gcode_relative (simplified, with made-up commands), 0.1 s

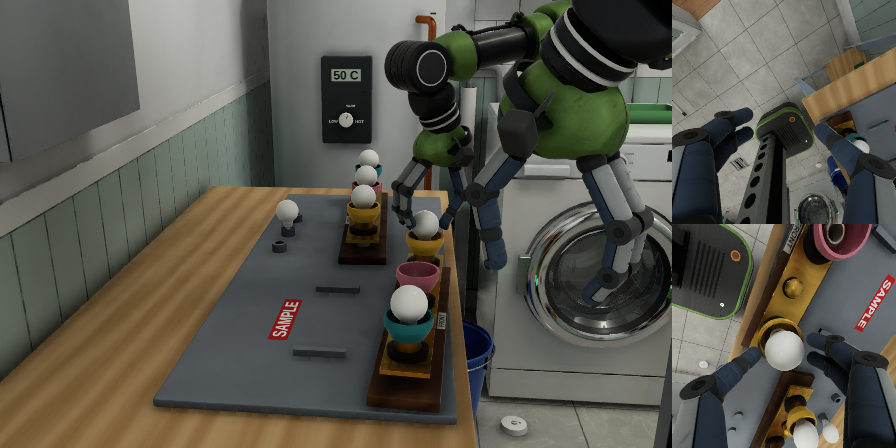R 362 -32 131, 18 10 -98, 85 48 21, 49, tips 0 -34 145, 12 33 146, -12 33 146. L 277 485 271, 0 0 -100, 81 -59 0, 67, tips 0 43 145, 12 -42 147, -12 -41 147. Base. Camera 373 971 470, 12 -94 -33, -99 -13 -1

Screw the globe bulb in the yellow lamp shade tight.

T1 G91 G1 X0.4 Y-0.3 Z0.5 A0.0 B0.1 C11.4 S49.5
T2 G91 G1 X0.0 Y0.0 Z0.0 A0.0 B0.0 C0.0 S67.6
